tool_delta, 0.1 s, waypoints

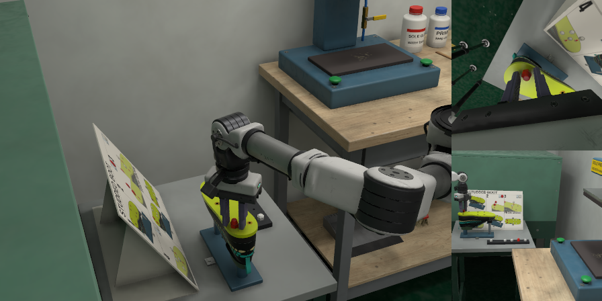R -7 755 966, 0 100 0, -94 -1 35, 26. Base. Camera 1717, -2 51 86, 100 3 0

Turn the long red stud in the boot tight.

R500500501500500451474 B500500500
